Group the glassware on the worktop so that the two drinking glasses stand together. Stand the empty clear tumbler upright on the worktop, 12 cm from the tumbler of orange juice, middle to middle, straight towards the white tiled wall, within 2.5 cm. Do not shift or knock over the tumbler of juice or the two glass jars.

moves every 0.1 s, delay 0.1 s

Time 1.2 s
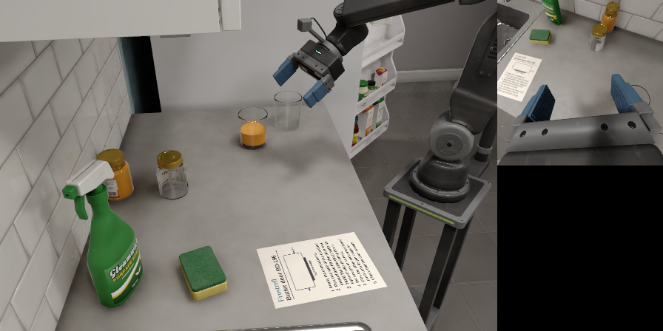C534 R523602473429558460443486581094

hold
R502501506500502500500
R505502515499505499500
R508504529498509498500
R511507541498513498500
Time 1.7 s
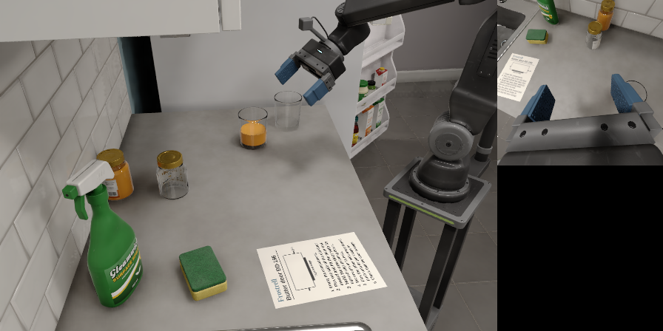C534 R524603478427558463447487584094

R514509549498516498500
R515510553498517497500
R514511555497517497500
R514513555497518497500
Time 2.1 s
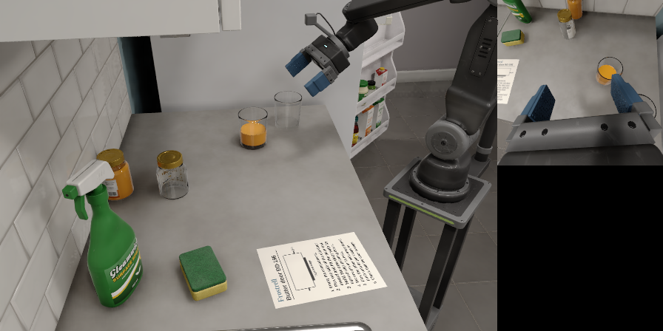C534 R530606498423560478466492594094

R513516554498518497500
R511518554498518496500
R508521552497517497500
R505525549497517497500
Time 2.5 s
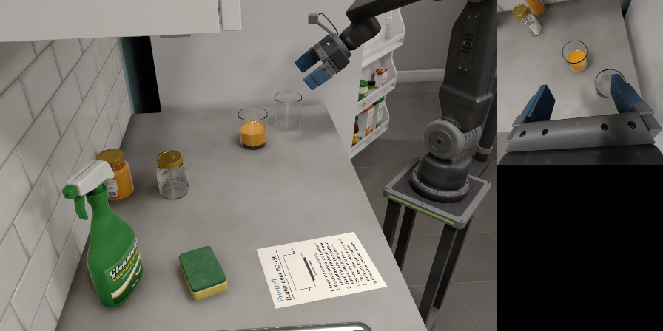C534 R534613521422563495491497600094

R501527540498516497500
R497526527499513497500
R494521515499509498500
R495514506500505499500
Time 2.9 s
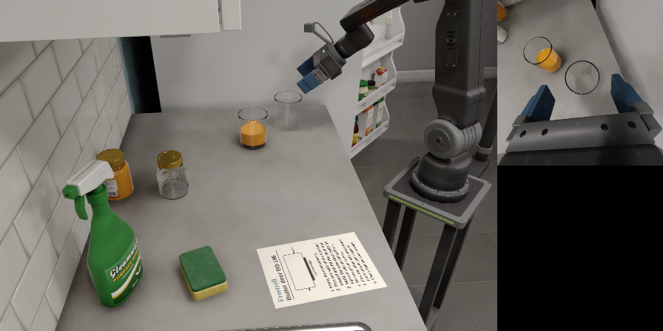C534 R534624535425565508511500599094

R497507502500502500500
hold
hold
R499500500
R495504499
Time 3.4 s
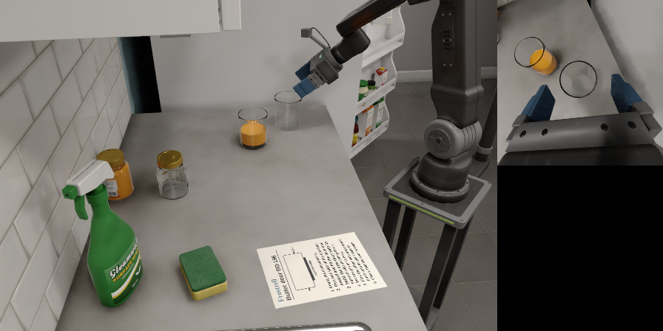C534 R533626536425566510514500599094

R491510497
R485517498
R481520499
R481520501
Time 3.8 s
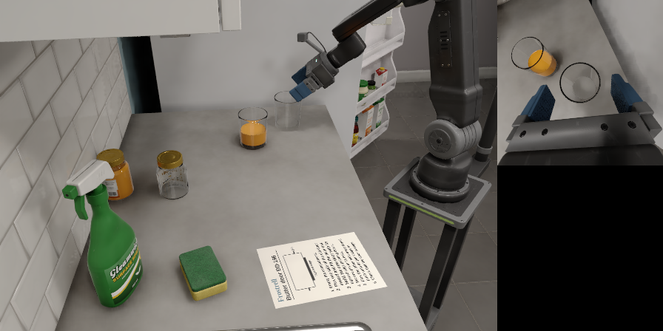C534 R530630536425566510514500599094

R484517502
R489513502
R492509501
hold
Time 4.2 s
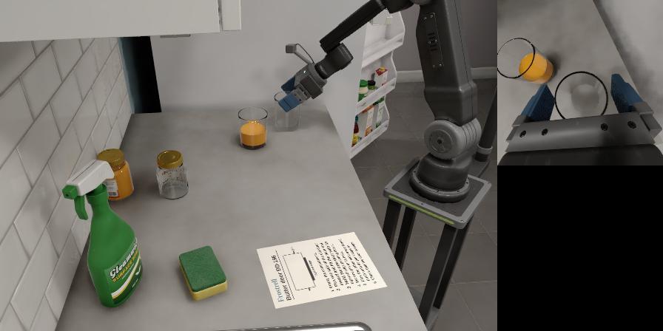C534 R523638536425566510513500599094

hold
R500500500
R500500500500501500476
hold
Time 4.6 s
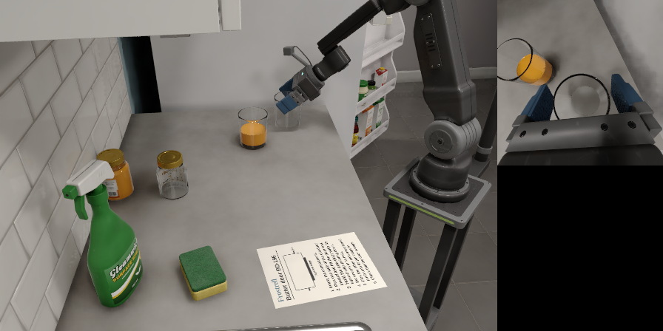C534 R522639536425566510514500599094

R500500500
hold
hold
hold
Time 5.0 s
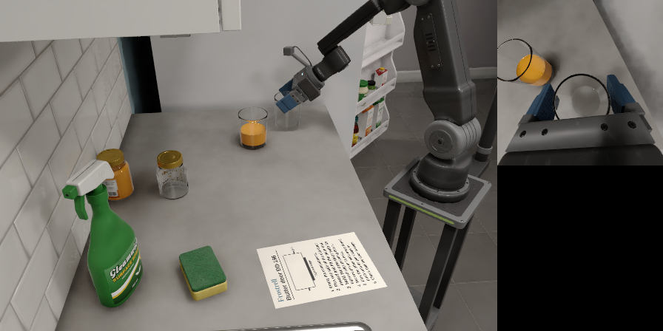C534 R522639536425566511514500599079

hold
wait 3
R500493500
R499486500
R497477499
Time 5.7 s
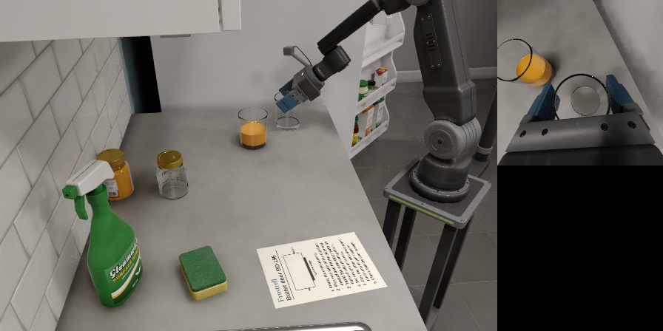C534 R522638536425566511514500599079

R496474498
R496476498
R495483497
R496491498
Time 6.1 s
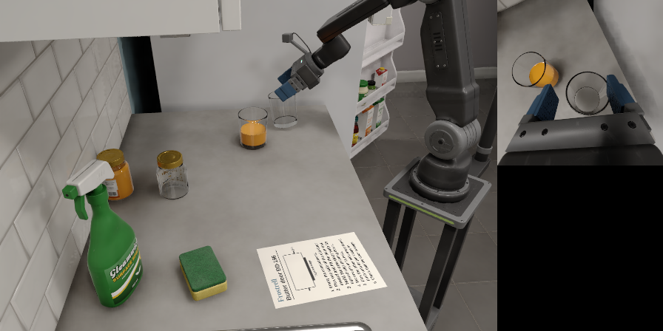C534 R520628536425566511514500599080

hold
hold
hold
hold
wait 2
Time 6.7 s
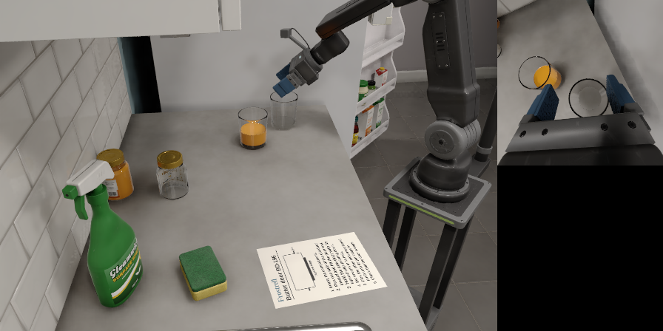C534 R519626535425566511514500599080

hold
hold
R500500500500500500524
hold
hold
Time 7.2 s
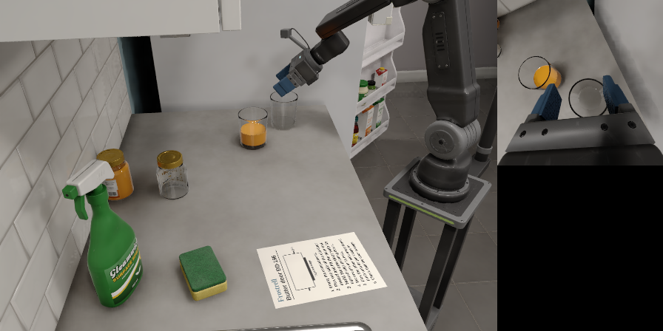C534 R519626535425566511514500599070

hold
hold
hold
R500502501
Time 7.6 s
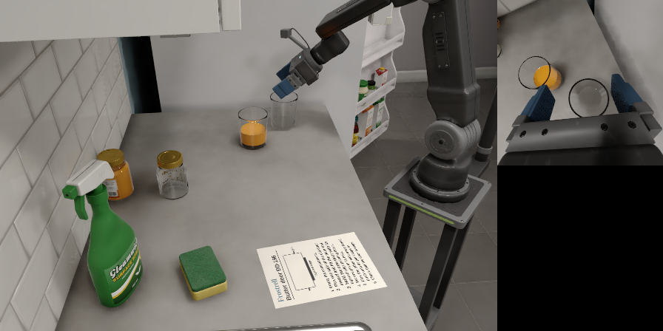C534 R519626535425566511514500599094

R500508504
R500515507
R500523506
R499526503
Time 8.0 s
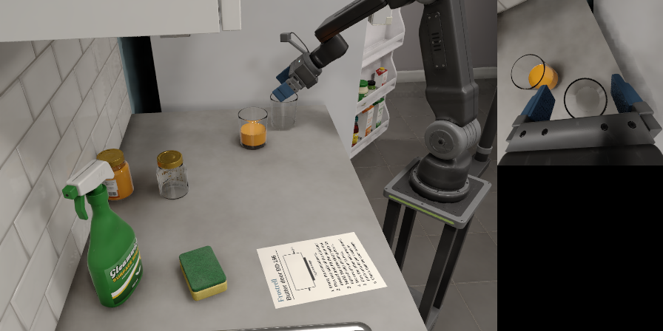C534 R519630537425566511514500599094

R499522501
R499515501
R500507500
hold
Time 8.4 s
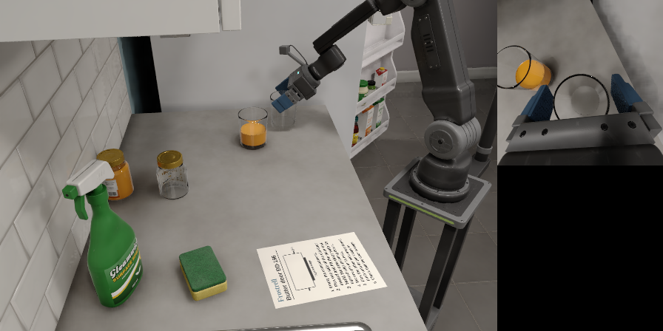C534 R519639538425566511514500599094

hold
R500500500500499500476
hold
hold
hold
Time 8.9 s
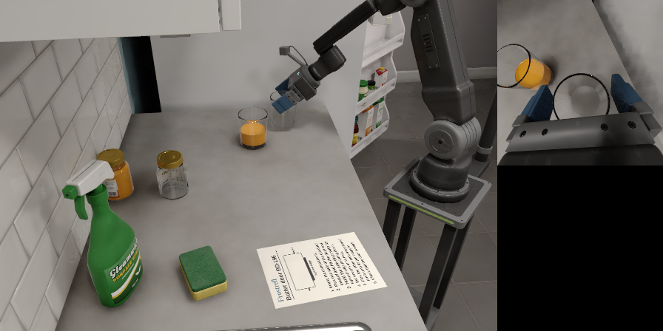C534 R519639537425566510513500599094

hold
hold
hold
hold
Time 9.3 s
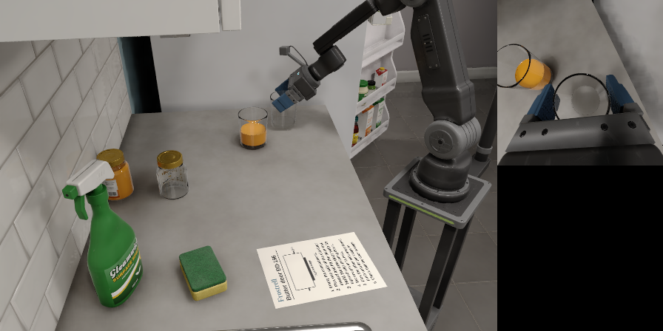C534 R519639537425566510513500599079

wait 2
R500493500
R499486500
R497478499
R496474498
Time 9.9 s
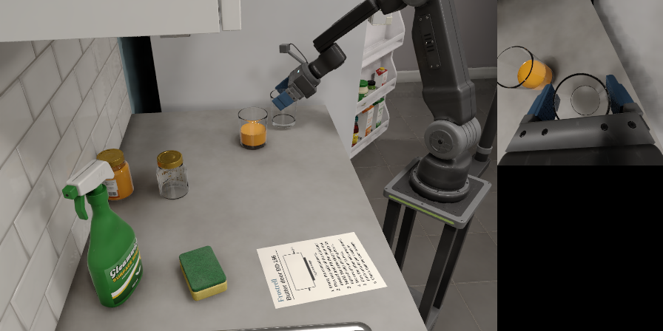C534 R519635537425566510514500599079

R495476497
R495481498
R497490498
R499496499
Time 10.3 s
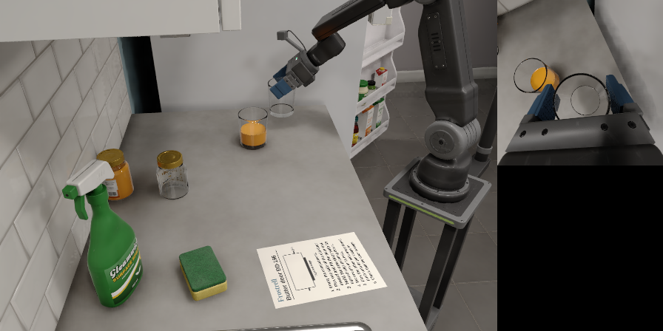C534 R517627536425566510514500599079

hold
hold
R490499503500497500500
R478497505500493500500
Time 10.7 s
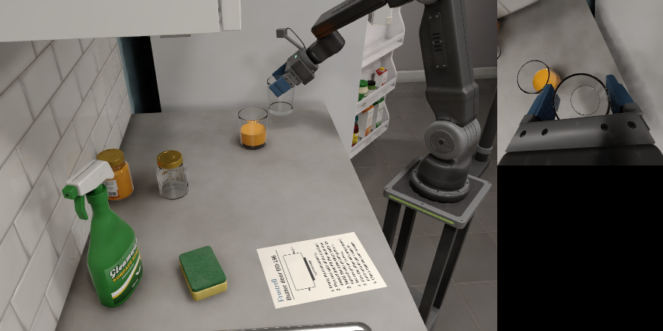C534 R516626536425566510513500599079

R465496505500489500500
R458494505500485500500
R455493502500483500500
R457493499500482500500
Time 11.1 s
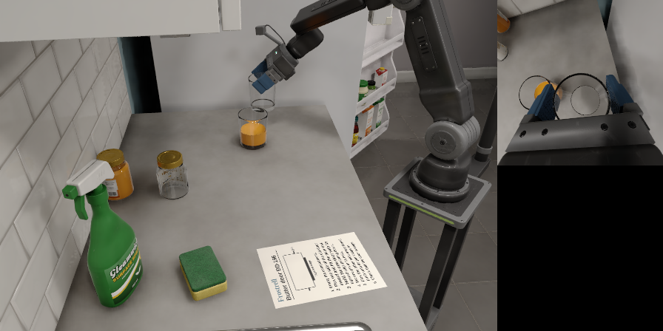C534 R501624538425566496495500600079

R458494492500482501500
R460494486500482501500
R462496478501482501500
R465499471501483500500
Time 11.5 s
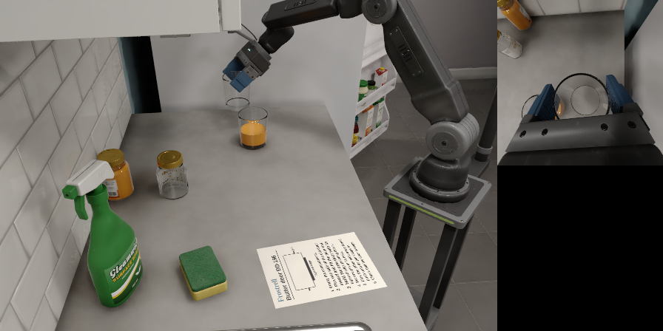C534 R484622534428566477469500595079

R468504463500483500500
R473508458500484500500
R478515458500488501500
R483519462500491501500
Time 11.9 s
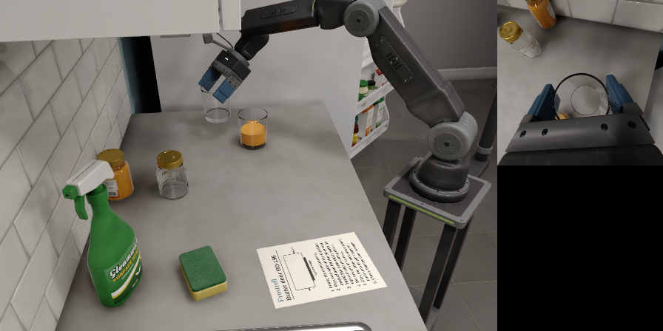C534 R471625518436566461447500585079

R489523470499495500500
R494523479
R497522489
R499518495
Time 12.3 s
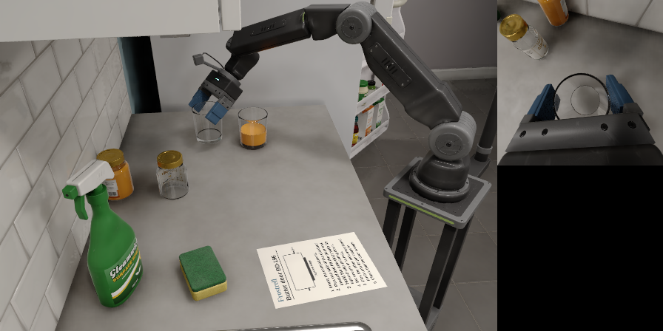C534 R467634507438565456442500582079

R500511500
R501506500
R501502501
hold
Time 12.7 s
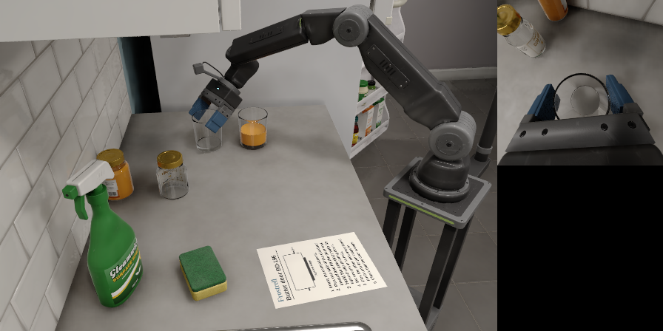C534 R467639506438565456442500582079

hold
R500502500500499500515
hold
hold
hold
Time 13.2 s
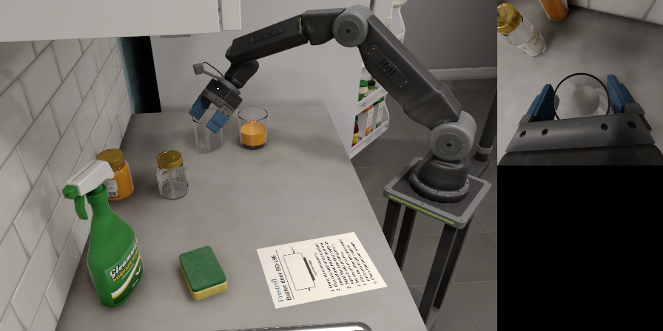C534 R467639506439566456442500581086

hold
hold
R501495501
R504488502500501500500
R509479506
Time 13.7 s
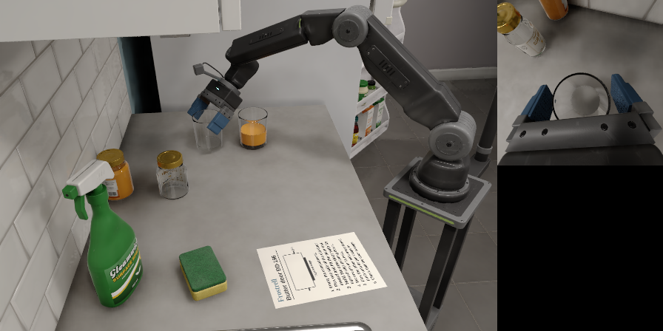C534 R467638506439565456442500581094

R515472510
R520467514
R524465516
R525467517
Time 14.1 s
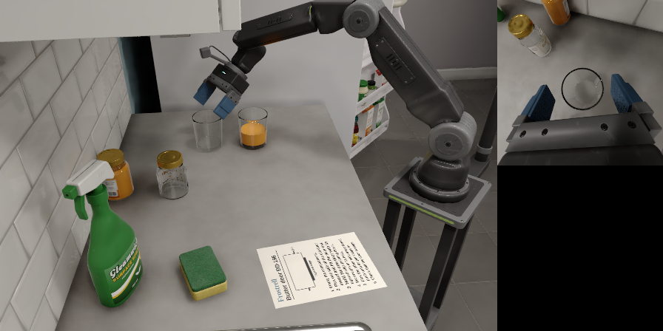C534 R473628510438565457443500582094

R524470517
R520475515
R516481511
R510489507
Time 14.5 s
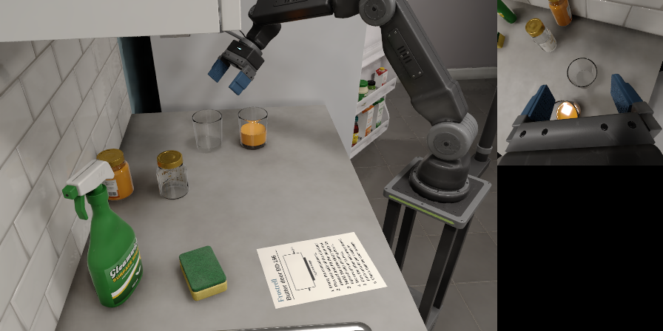C534 R483615517438565457443500582094

R505495503
R501499501
hold
hold
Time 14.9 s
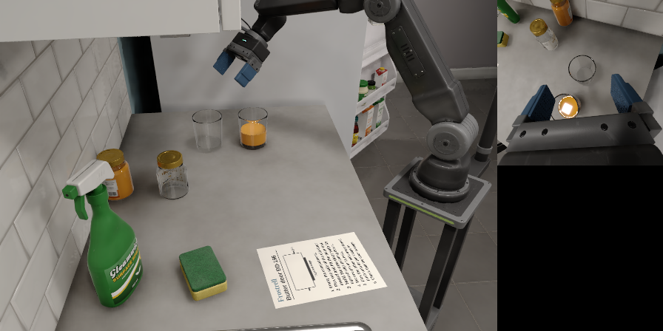C534 R485612519438565457443500582094

hold
hold
hold
hold
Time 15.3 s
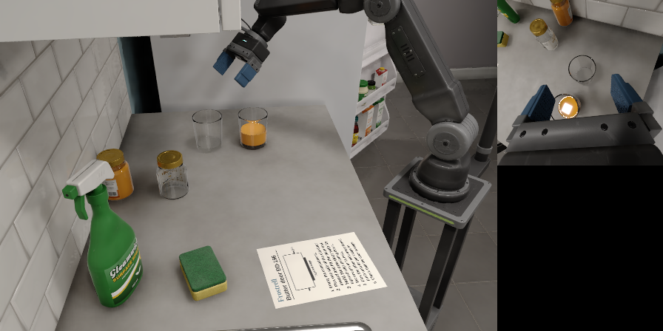C534 R485612519438565456442500582094

hold
hold
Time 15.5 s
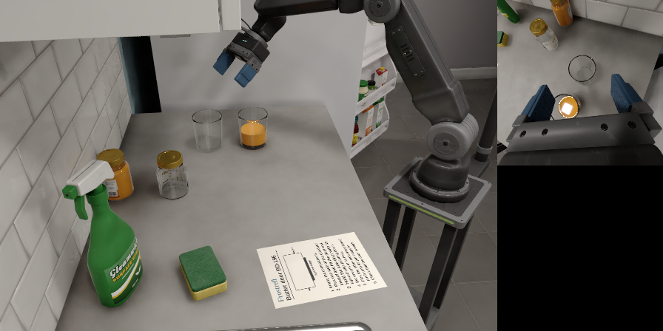C534 R485612519438565456442500582094

hold
hold
hold
hold
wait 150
done
